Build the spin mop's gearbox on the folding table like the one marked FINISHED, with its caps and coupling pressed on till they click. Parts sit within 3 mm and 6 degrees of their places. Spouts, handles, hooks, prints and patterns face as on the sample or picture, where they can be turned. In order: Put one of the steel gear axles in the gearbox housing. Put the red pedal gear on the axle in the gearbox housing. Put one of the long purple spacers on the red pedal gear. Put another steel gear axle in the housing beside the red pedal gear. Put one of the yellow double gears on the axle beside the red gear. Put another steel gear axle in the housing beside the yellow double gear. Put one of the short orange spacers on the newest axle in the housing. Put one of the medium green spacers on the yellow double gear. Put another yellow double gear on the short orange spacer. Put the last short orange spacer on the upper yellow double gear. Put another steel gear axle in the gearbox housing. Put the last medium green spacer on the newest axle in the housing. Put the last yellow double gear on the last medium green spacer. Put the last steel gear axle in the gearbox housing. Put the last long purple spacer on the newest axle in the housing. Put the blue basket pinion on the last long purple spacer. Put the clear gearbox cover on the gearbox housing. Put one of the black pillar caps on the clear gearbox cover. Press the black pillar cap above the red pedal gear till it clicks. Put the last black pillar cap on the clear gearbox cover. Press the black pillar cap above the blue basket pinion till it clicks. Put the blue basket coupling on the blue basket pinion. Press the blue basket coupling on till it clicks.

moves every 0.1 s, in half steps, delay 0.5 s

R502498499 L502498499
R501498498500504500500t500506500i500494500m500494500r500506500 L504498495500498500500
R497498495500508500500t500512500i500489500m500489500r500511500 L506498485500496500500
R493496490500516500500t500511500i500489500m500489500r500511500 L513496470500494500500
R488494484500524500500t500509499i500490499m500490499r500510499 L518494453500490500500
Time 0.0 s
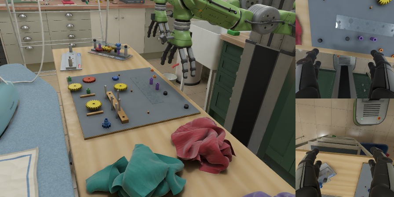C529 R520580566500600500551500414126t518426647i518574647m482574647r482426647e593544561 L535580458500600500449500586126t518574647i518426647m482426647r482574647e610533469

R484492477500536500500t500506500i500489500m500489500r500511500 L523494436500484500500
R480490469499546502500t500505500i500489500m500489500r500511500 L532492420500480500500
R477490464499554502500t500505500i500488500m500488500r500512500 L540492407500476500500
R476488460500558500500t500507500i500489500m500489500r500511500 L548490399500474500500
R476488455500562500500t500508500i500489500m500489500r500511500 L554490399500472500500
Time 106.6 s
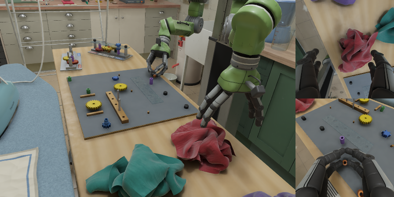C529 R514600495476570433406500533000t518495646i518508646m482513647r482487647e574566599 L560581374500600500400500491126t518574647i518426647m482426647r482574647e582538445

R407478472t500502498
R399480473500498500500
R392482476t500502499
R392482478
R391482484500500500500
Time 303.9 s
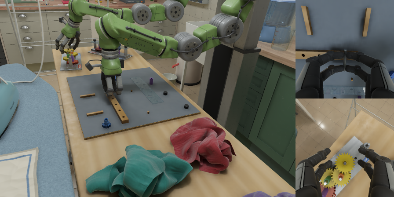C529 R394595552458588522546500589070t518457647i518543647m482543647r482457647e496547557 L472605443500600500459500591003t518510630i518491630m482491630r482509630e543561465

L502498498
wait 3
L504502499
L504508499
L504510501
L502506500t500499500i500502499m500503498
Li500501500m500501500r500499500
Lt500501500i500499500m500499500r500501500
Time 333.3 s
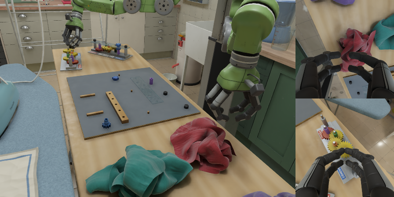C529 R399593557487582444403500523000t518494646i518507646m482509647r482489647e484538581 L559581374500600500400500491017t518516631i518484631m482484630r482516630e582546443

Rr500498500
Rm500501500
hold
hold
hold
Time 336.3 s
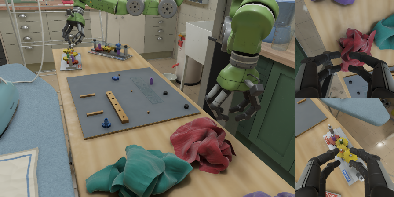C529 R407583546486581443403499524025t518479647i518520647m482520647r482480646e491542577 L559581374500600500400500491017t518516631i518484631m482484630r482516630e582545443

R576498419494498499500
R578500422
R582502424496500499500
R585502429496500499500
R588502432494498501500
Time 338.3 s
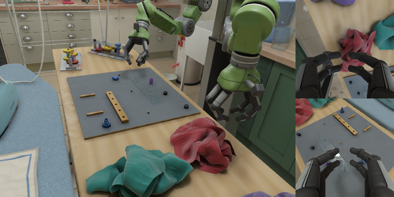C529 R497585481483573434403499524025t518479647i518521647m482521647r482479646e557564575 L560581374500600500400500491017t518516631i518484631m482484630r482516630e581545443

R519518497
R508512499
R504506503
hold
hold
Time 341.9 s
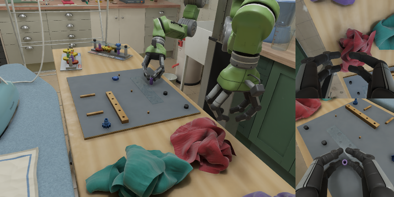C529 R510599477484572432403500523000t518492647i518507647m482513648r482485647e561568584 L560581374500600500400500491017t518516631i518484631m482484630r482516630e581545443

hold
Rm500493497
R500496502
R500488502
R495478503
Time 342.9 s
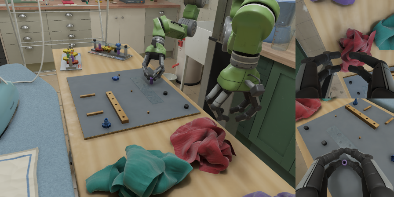C529 R510598477484572432403500523000t518492646i518505646m482512647r482485647e561567583 L560581374500600500400500491017t518516631i518484631m482484630r482516630e581545443

R402478514t500502499i500497498
R393480519500498500500
R389480524
R390484528
R389486532500498502500
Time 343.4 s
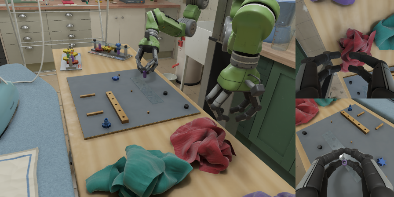C529 R496589479485572432402500522000t518492646i518505646m482512647r482485647e557566575 L560581374500600500400500491017t518516631i518484631m482484630r482516630e581545443

R392486537
R393486543
R397488548500500500500
R401488557500498500500
R404488565
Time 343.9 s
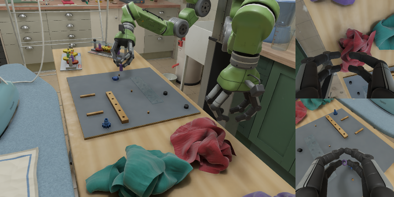C529 R470586484486572432402501520000t518493646i518506646m482512647r482485647e540563564 L560581374500600500400500491017t518516631i518484631m482484630r482516630e581545443

R409488572502498502500
R416488577
R421486584
R426488589500500500500
R432488594500498500500
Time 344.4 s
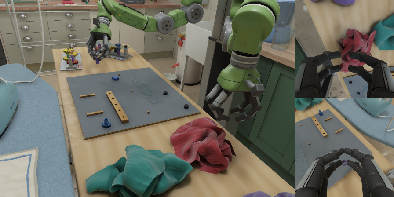C529 R443583496488571431402501518000t518493646i518506646m482512647r482485647e519557562 L560581374500600500400500491017t518516631i518484631m482484630r482516630e582545443

R437490597500498502500
R443490600500498502500
R447494601
R451496597502498500500
R459500590
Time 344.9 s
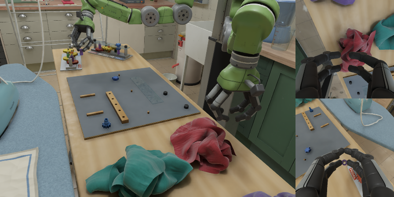C529 R421580516489572431401501516000t518493646i518506646m482512647r482485647e502548568 L560581374500600500400500491017t518516631i518484631m482484630r482516630e582545443

R465502579
R470506568
R477508555502500502500
R485514542
R491516529
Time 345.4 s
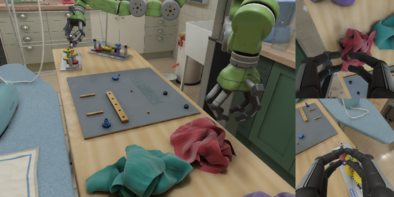C529 R407579542491571430401500513000t518493646i518506646m482512647r482485647e488538579 L559581374500600500400500491017t518516631i518484631m482484630r482516630e582545443

R495514515500500500500
R499508506
hold
hold
hold
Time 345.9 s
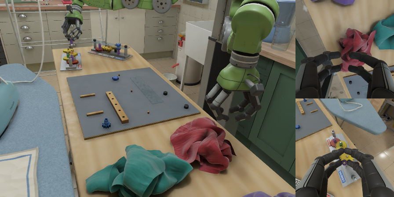C529 R400582557491572431401500513000t518493646i518506646m482512647r482485647e481532586 L559581374500600500400500491017t518516631i518484631m482484630r482516630e582545443

hold
hold
R504498499
R505498497
hold
hold
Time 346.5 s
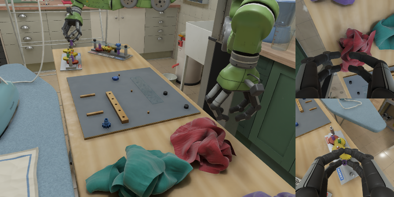C529 R399583558491572431401500513000t518493646i518506646m482512647r482485647e480532586 L559581374500600500400500491017t518516631i518484631m482484630r482516630e582545443

hold
R502500502
R502502502
R504504501
R504504501
R502504500
R502504500
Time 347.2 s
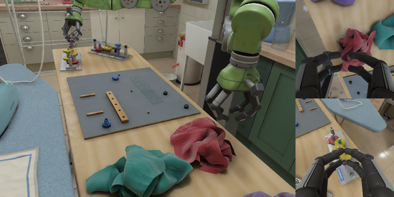C529 R399583558491572431401500513000t518493646i518506646m482512647r482485647e480533586 L559581374500600500400500491017t518516631i518484631m482484630r482516630e582545443

hold
hold
hold
R504506501
R504514501
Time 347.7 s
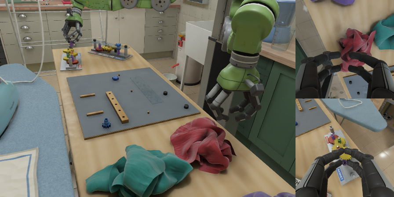C529 R399585558491572431401500513000t518493646i518506646m482512647r482485647e480533586 L559581374500600500400500491017t518516631i518484631m482484630r482516630e582545443

R502524500
R502526500
R502528500
R502528500
R504524501
R504518501
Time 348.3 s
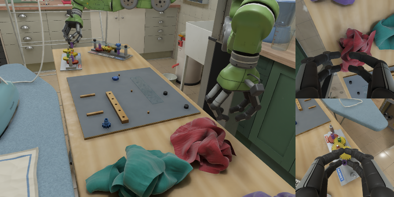C529 R399588558491571431401500513000t518493646i518506646m482512647r482485647e480534586 L559581374500600500400500491017t518516631i518484631m482484630r482516630e582545443

R504512501
R502506500
Rt500499499i500500499m500496498r500504498
Rt500493500i500508500m500503499r500499499
Rt500489501i500513501m500507500r500496500
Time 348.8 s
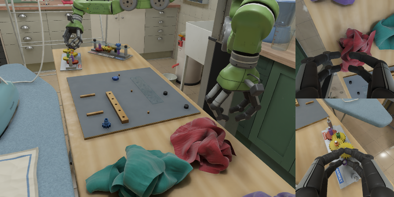C529 R399595558491571431401500513000t518493646i518506646m482512647r482485647e479536586 L559581374500600500400500491017t518516631i518484631m482484630r482516630e582545443

Rm500507500r500495500
hold
Rt500498500i500503500m500502500r500498500
hold
hold
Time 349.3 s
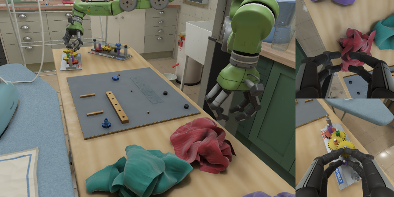C529 R399596558491572431401500513005t518488646i518509645m482514647r482485646e479536586 L559581374500600500400500491017t518516631i518484631m482484630r482516630e582545443

hold
R504490501
R504478501
R504464501
R505454497i500501500
R509456485
R515462470500502500500
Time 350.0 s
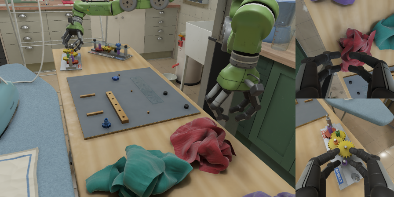C529 R399596558491572431401500513022t518481647i518519646m482519647r482481647e479536586 L559581374500600500400500491017t518516631i518484631m482484630r482516630e582545443

R527472448
R536478427500502500500
R543484410498504500500
R549488401498504500500
R552492397498504500500
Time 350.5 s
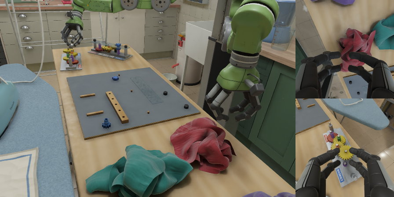C529 R400586555490572431401500514023t518481647i518520647m482519647r482481647e482535584 L559581374500600500400500491017t518516631i518484631m482484630r482516630e582545443

R550496395498504500500
R550498395498506500500
R550500395
R550502397498504500500
R550502397498504500500
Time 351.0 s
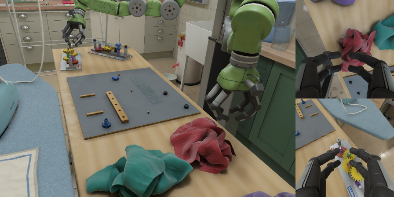C529 R410582535488572431401499517023t518481647i518520647m482519647r482481647e496544573 L560581374500600500400500491017t518516631i518484631m482484630r482516630e582545443

R550502397498506500500
R550500397
R550500397498504500500
R550500397498506502500
R552502397
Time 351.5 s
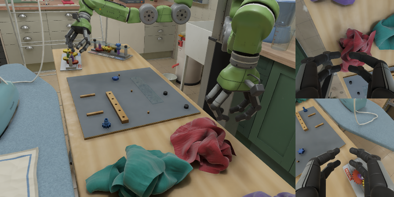C529 R423583504485571432402500522023t518481647i518520647m482519647r482481647e508550562 L560581374500600500400500491017t518516631i518484631m482484630r482516630e582545443

R552502397498504500500
R549500399498506500500
R549500399498506500500
R550500397500506500500
R550500397500504500500
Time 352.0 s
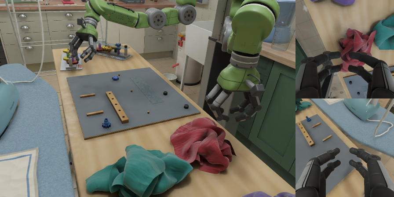C529 R435583479481571432403500526023t518481647i518520647m482519647r482481647e516553553 L560581374500600500400500491017t518516631i518484631m482484630r482516630e581545443

R549500399498504502500
R549500399498506502500
R549500399498506502500
R550500397498506500500
R549504399
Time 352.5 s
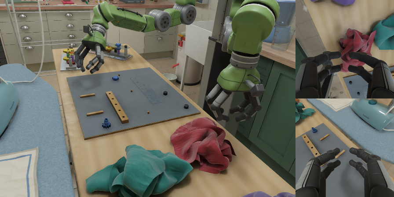C529 R449584449478571433405500531023t518481647i518520647m482519647r482481647e520552541 L560581374500600500400500491017t518516631i518484631m482484630r482516630e582545443

R549504401498504500500
R546508408500506502500
R540510419
R534512433498504502500
R527514446
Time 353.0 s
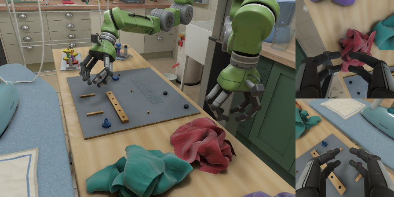C529 R461585421475570433406500535023t518481647i518520647m482519647r482481647e521547526 L560581374500600500400500491017t518516631i518484631m482484630r482516630e582545443

R521520459
R515520472500502500500
R508518487
R505512495
R502506502
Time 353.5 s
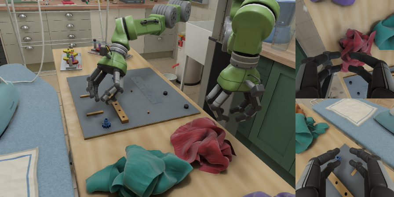C529 R471588401472570434408500539023t518481647i518520647m482519647r482481647e523540511 L560581374500600500400500491017t518516631i518484631m482484630r482516630e582545443

hold
hold
hold
hold
hold
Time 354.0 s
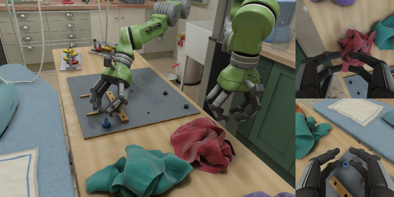C529 R473592395472570434408500540023t518481647i518520647m482519647r482481647e523538506 L560581374500600500400500491017t518516631i518484631m482484630r482516630e582545443

hold
R499498506
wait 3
R501504504
R501512504
R501520504
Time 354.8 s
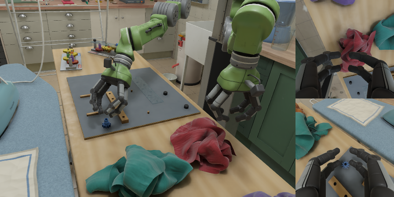C529 R473593396472570434408500539023t518481647i518520647m482519647r482481647e523539507 L560581374500600500400500491017t518516631i518484631m482484630r482516630e582545443

R501522504e498512498
R501522504
R501518504
R501512504
R503508505
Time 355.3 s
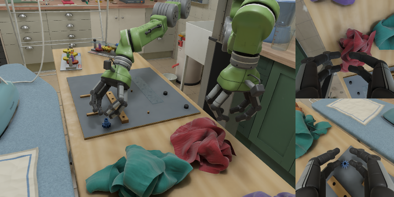C529 R473596396472570434408500539023t518481647i518520647m482519647r482481647e523539507 L560581374500600500400500491017t518516631i518484631m482484630r482516630e582545443

hold
R502500502
Rt500503500i500497500m500497500r500503500
Rt500505500i500495500m500494500r500505500
R501496504t500505500r500505500
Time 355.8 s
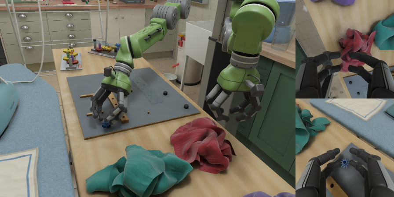C529 R473600396472570434408500539023t518481647i518520647m482519647r482481647e523541506 L560581374500600500400500491017t518516631i518484631m482484630r482516630e582545443

Rt500505500i500495500m500494500r500505500
Rt500505500i500495500m500494500r500505500
Rt500505500i500495500m500494500r500506500
Rt500505500i500495500m500499499r500500499
Rt500505500i500495500r500500499
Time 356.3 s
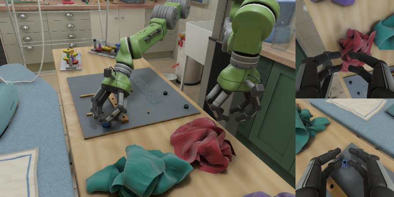C529 R473600396472570434408500539014t518486647i518516647m482514647r482485647e523541506 L560581374500600500400500491017t518516631i518484631m482484630r482516630e582545443

Rt500505500i500495500
Rt500503500i500495500
Rt500503498i500495497m500493497r500507497
Rt500502498m500493498r500507498
Ri500496497r500506498
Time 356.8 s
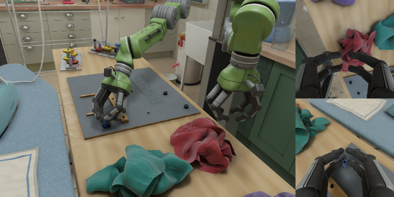C529 R473600396472570434408500539000t518493647i518509647m482513647r482485647e523541506 L560581374500600500400500491017t518516631i518484631m482484630r482516630e581545443

Re499484496
R501490504
R501482504
R498474512500502500500
R494464521498504500500
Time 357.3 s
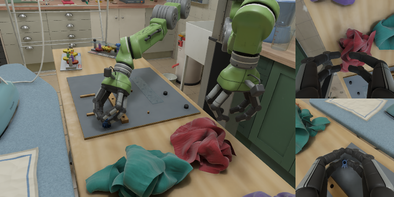C529 R473600396472570434408500539000t518494646i518507646m482512647r482487646e523541506 L560581374500600500400500491017t518516631i518484631m482484630r482516630e582545443

R486466538498506500500
R479470555500510500500
R470474572500514500500
R464476583500516500500
R458480594500518500500
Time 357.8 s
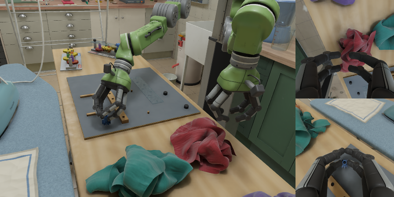C529 R472595398471570435409500541000t518494646i518507646m482512647r482487646e523540508 L560581374500600500400500491017t518516631i518484631m482484630r482516630e582545443

R455482600500520500500
R454488604500520500500
R454488604502520500500
R452490606502520500500
R452490606500522500500
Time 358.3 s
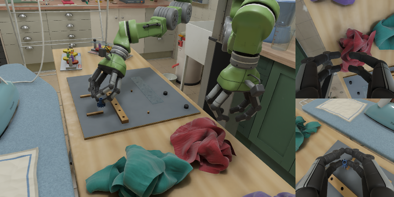C529 R464589416463569438414500551000t518494646i518507646m482512647r482487646e525546522 L560581374500600500400500491017t518516631i518484631m482484630r482516630e582545443

R452492606500522500500
R454490604500520500500
R454490604502520500500
R454492606502522500500
R452492606502522500500
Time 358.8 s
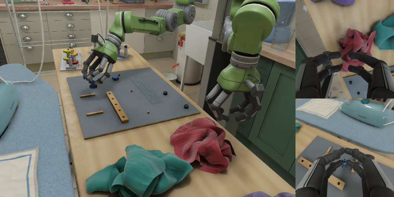C529 R450586446452569446426501567000t518494646i518507646m482512647r482487646e528551538 L560581374500600500400500491017t518516631i518484631m482484630r482516630e582545443

R452492606500520500500
R454490604500520502500
R454490604500520502500
R454490604500520500500
R454490604500522500500
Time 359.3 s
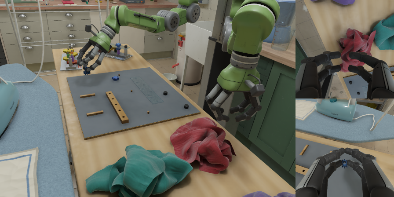C529 R439584470444570455438500578000t518494646i518507646m482512647r482487646e530553550 L560581374500600500400500491017t518516631i518484631m482484630r482516630e581545443

R454492604502522500500
R454490604502520500500
R454488606502520500500
R454490604500520500500
R454492604500522500500
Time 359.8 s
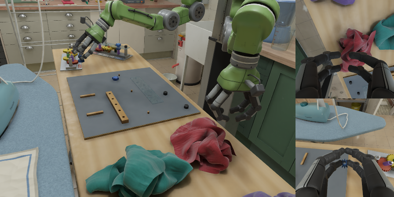C529 R425581499436569467454501589000t518494646i518507646m482512647r482487646e531553558 L560581374500600500400500491017t518516631i518484631m482484630r482516630e581545443

R456494604500522500500
R456494604502520500500t500502499i500497499
R457496602502520500500
R460498593500518502500
R464502583500516502500
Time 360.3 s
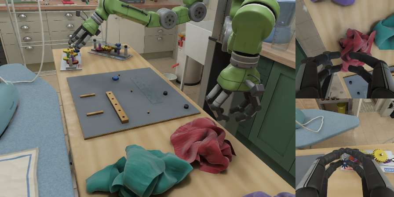C529 R414579524432570477469501595000t518494646i518507646m482512647r482487646e528552563 L560581374500600500400500491017t518516631i518484631m482484630r482516630e581545443

R470506572500514500500i500496498
R474510561502514500500
R482514546502510500500
R488516535500506500500
R495516519500504502500
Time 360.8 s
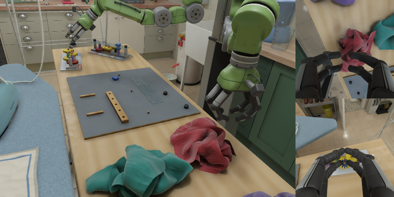C529 R403579549429570489485500599000t518494646i518507646m482512647r482487646e522551567 L559581374500600500400500491017t518516631i518484631m482484630r482516630e582545443

R498512510
R502508502
hold
Ri500497499
hold
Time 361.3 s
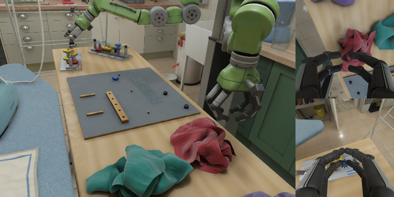C529 R398583560428570495493500600000t518494646i518507646m482512647r482487646e519552569 L559581374500600500400500491017t518516631i518484631m482484630r482516630e581545443

hold
R502498502
R500500502500502500500
R500502502500506500500
R500504500500508500500
R502504500
R502504502
R502506502
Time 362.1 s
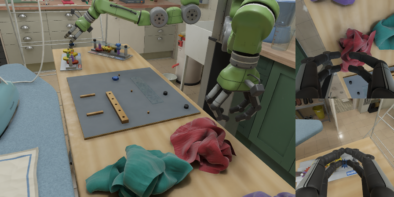C529 R398584560428569495493500600000t518494646i518507646m482512647r482487646e519552569 L560581374500600500400500491017t518516631i518484631m482484630r482516630e581545443

R502504502
R502502502
hold
hold
hold
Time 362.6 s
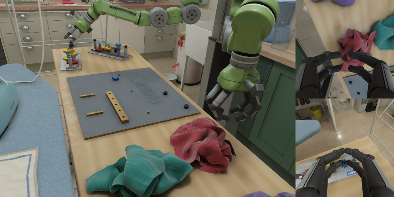C529 R397585560428569498497500600000t518494646i518507646m482512647r482487646e519553568 L560581374500600500400500491017t518516631i518484631m482484630r482516630e581545443

hold
hold
R502500500
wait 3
R502502500
R502506500
R502508502
R502508502
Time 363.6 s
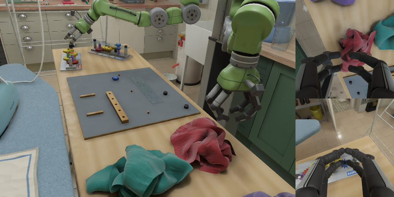C529 R397586560428569498497500600000t518494646i518507646m482512647r482487646e519553568 L560581374500600500400500491017t518516631i518484631m482484630r482516630e581545443

R502508502
R502508502
R502506502
R502506502
hold
hold
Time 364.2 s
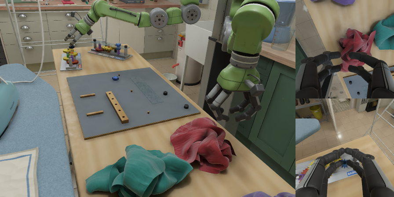C529 R397588560428569498497500600000t518494646i518507646m482512647r482487646e519554568 L560581374500600500400500491017t518516631i518484631m482484630r482516630e581545443

hold
R502500500
R502502500
Rt500499500i500500499m500497499r500503499
R502500502t500492500i500506500m500503499r500498499
